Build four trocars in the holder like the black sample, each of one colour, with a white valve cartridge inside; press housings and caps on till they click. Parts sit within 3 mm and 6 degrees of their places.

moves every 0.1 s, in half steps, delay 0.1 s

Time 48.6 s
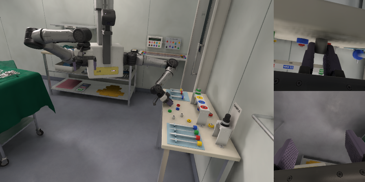C526 R429572465500600500405500468094e352539491 L582660536578562487517500599020e585596605

L500500500
hold
hold
hold
hold
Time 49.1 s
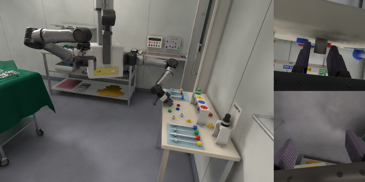C526 R429572465500600500405500468094e352539491 L582660536578562487517500599034e585596605

L506482497500500498516
L518466494500500496500
L547464487497500490500
L574476481496500484500e501486508
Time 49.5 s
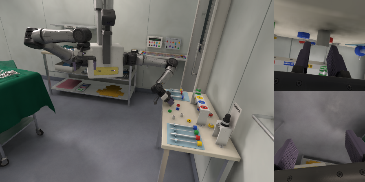C526 R429572465500600500405500468094e352539491 L583656535579560487517500599034e585595606

L594486475496500480500
L600490470496500478500
L598492470496500478500
L592492473496500478500
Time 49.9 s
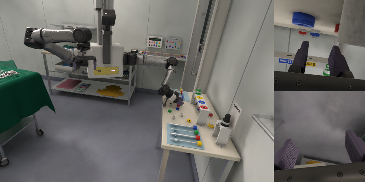C526 R429572465500600500405500468094e352539491 L603652530586548485517500599045e585594607

L578492478496500480500
L565494482498500484500
L547496485499500488500
L533498491499500492500
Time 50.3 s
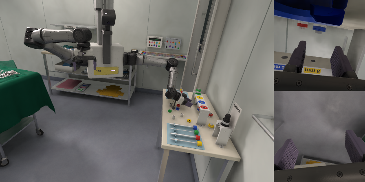C526 R429572465500600500405500468094e352539491 L619651525592537485516500599050e585595604

L518498494
hold
hold
L498500500
L502502500
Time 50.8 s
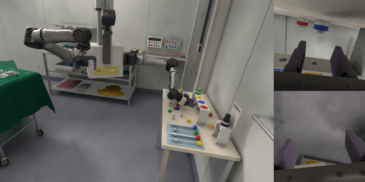C526 R429572465500600500405500468094e352539491 L622651524593534485516500599050e585595603

L516506498
L532512495
L544516494
L548518493
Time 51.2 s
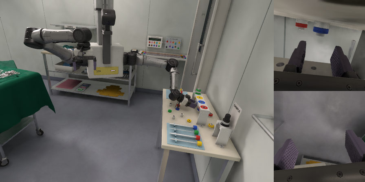C526 R429572465500600500405500468094e352539491 L626652524593534485516500599050e585595602

L546520494
L542522494
L532520495
L522516496
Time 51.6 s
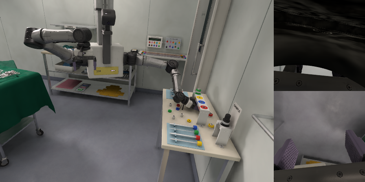C526 R429572465500600500405500468094e352539491 L635656522593534485516500599050e585597599

L512510499
hold
hold
hold
L500500500498502500460
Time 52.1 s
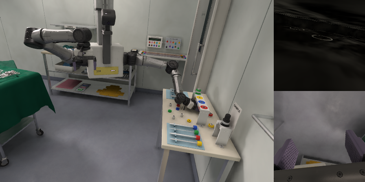C526 R429572465500600500405500468094e352539491 L638658522593534485516500599050e584598597

L500500500498502500460
L500500500500500500460
L500500500502500500460
L500500500500500500463e500494496
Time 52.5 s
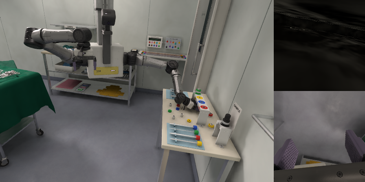C526 R429572465500600500405500468094e352539491 L638658522593534484517500599036e584598598

L500500500
hold
hold
hold
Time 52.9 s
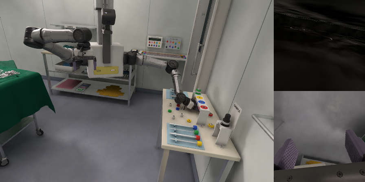C526 R429572465500600500405500468094e352538491 L638658522593534484517501599035e584598597

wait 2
L484488504
L468478505
L453472509
L447474511
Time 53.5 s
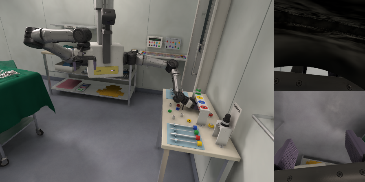C526 R429572465500600500405500468094e352538491 L633655523592534484517501599035e585597599

L439478516
L440484526
L445494552
L453504577
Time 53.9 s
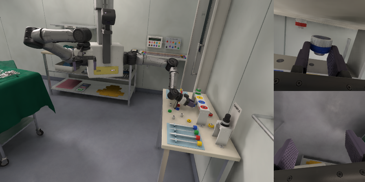C526 R429572465500600500405500468094e352538491 L622652526592534483517501598035e585595604

L459510590
L464514586
L471516569
L477520551502498500500
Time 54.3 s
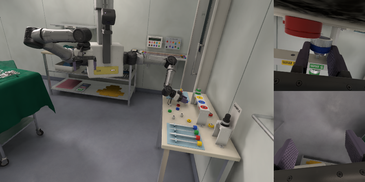C526 R429572466500600500405500468094e352538491 L613653544593534484517501599035e584593618

L487524529
L497524510
L500518502
hold
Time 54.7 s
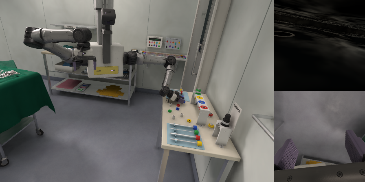C526 R429572465500600500405500468094e352538491 L610658549593534485517500599035e584593621

hold
hold
L500498498500500500514
hold
L500500500
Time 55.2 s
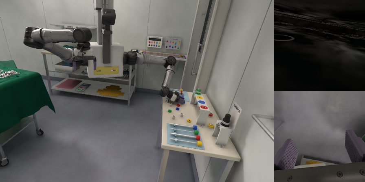C526 R429572465500600500405500468094e352538491 L610658550593534485516500599035e584594620

hold
hold
hold
hold
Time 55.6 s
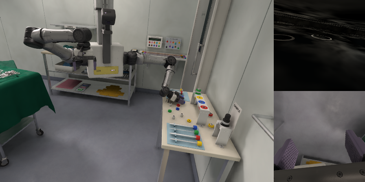C526 R429572465500600500405500468094e352538491 L610658550593534485516500599049e584594620

hold
L486484501
L470468505500500502492
L461452512501500508500
L464446518504500516500
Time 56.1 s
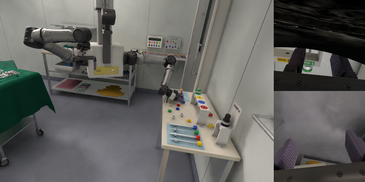C526 R429572465500600500405500468094e352538491 L606654550592535485517500599049e583593622

L478450520505500528500
L492456521506500536500e480482566
L498460522506500538500e476486567
L498462524506500538500e480492558
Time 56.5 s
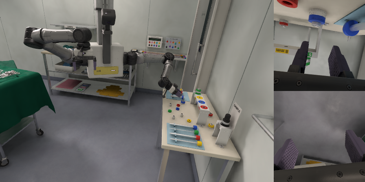C526 R429572465500600500405500468094e352538491 L602644554583554486516500599041e581588633

L496462522506500538500e481492550
L496462522506500538500
L498462522506500540500
L500468522508500539500
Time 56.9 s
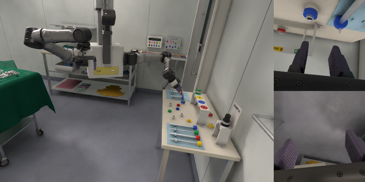C526 R429572465500600500405500468094e352539491 L601636559566574489517500599041e577587644

L504478520508500537500
L506488518506500538500
L510500515506500540500
L515510515508500539500
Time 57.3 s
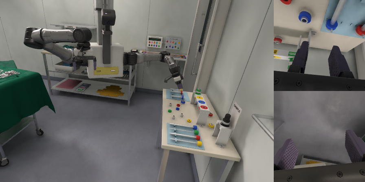C526 R429572465500600500405500468094e352539491 L602632563546588492517500599041e575586648

L521522512508500537500
L523530510506500538500
L523534510506500538500
L525536510506500538500
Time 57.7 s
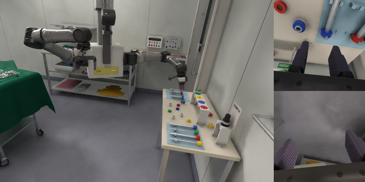C526 R429572465500600500405500468094e352539491 L606637565517599497517500599041e576586646

L527538509508500537500
L527536507508500537500
L525534508508500537500
L525534508506500536500
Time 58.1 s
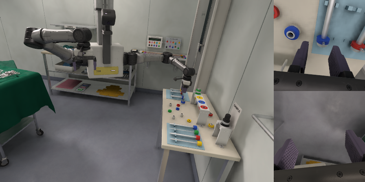C526 R429572465500600500405500468094e352539491 L612644567489599502517500599041e579587639

L521528508505500530500
L519522506504500524500
L513516505504500518500
L510512503503500514500
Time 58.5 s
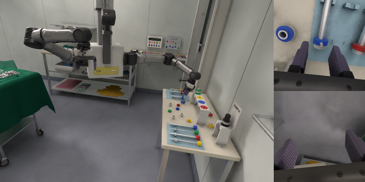C526 R429572465500600500405500468094e352539491 L616650569469595505517500599041e582588631

hold
L502502502500500502500
hold
hold
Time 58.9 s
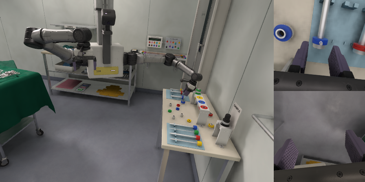C526 R429572465500600500405500468094e352539491 L617651569465593506517500599041e582588627

L500516500
L500532500
L500542500
L500542502
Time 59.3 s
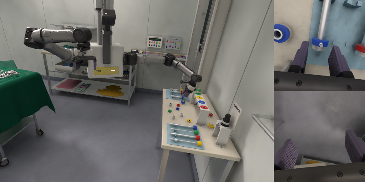C526 R429572465500600500405500468094e352539491 L617655569465593506517500599041e583589627

L502536502
L502528502
hold
L500506500
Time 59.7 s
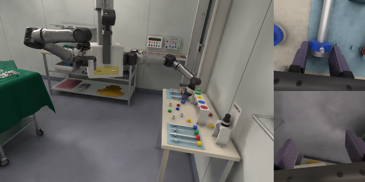C526 R429572465500600500405500468094e352539491 L617662570465593506517500599041e583590624

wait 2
L500500500500500500460
L500500500500500500460
L500500500500500500460
hold
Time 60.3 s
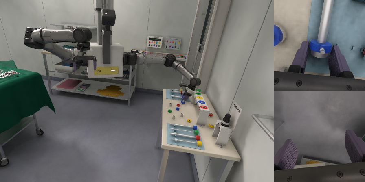C526 R429572465500600500405500468094e352539491 L617662570465593506517500599041e583590624

L500498500500500500464
hold
hold
L500500500
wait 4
L500478500
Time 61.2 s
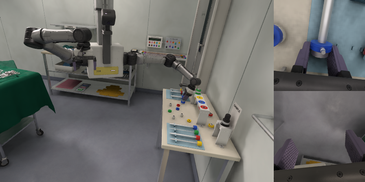C526 R429572465500600500405500468094e352539491 L617662570465593506517500599035e583590624

L498454498
L493430487499500490500
L488422475498500482500
L478426462495500472500
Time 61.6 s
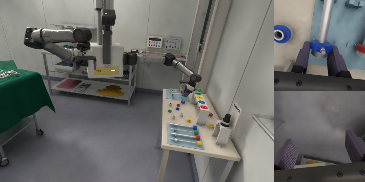C526 R429572465500600500405500468094e352539491 L616652568469595505517500599035e582589627

L473436452495500466500
L469440447492500463500
L470442445492500463500
L471442447492500463500
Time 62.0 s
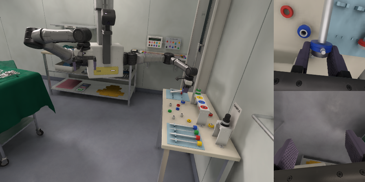C526 R429572465500600500405500468094e352539491 L612640560490599502517500599035e581587632

L471442447494500462500
L469440447492500463500
L471442447492500463500
L475442446494500462500
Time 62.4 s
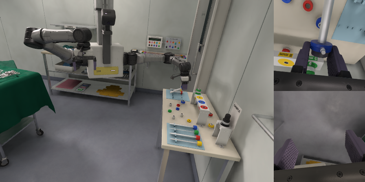C526 R429572465500600500405500468094e352539491 L605626547520598496517500599035e582586630

L481442446494500462500
Re500498500 L491446445494500462500e509488453
L502452443492500463500
L518454442492500461500
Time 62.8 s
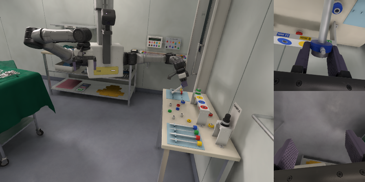C526 R429572465500600500405500468094e352539491 L601615536546589492517500599035e584585622

L530464441494500460500
L544466439494500460500
L554470438494500462500
L560472440492500463500
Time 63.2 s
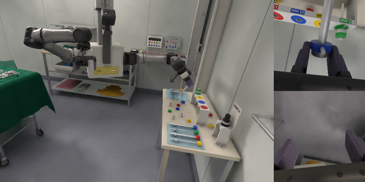C526 R429572465500600500405500468094e352538491 L609607524568572488517500599035e585583611

L560472440492500461500
L560472440494500460500
L559474442494500464500
L551478449495502468500
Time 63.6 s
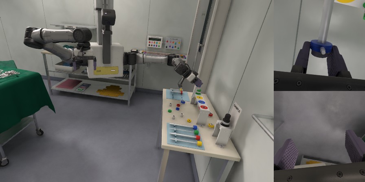C526 R429572465500600500405500468094e352538491 L621601511585551486516500599035e585583601

L540486460495502474500
L526502475496500482500e498500476
L513518489e499502488
L506516497500500496500e500502496
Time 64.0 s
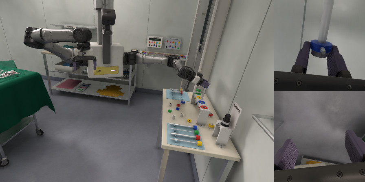C526 R429572465500600500405500468094e352538491 L628599504592536484516501599035e585583593

Le500502498
L500500500
hold
L500502500
L500510500
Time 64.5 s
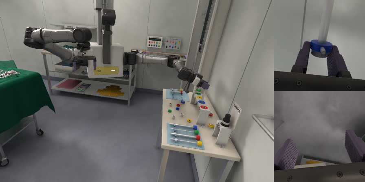C526 R429572465500600500405500468094e352538491 L629601504592535484517500599035e585583593

L502516500502500502500
L502520500
L500518500
hold
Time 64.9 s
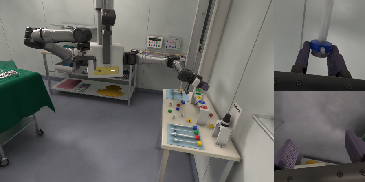C526 R429572465500600500405500468094e352538491 L629604504592536485517499599035e585584592

hold
hold
L500522500
L500546500
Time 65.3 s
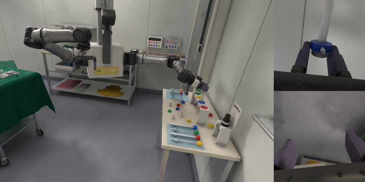C526 R429572465500600500405500468094e352538491 L629605504592536485517499599035e585584592

L500568500
L500576500
L500574500
L500564500
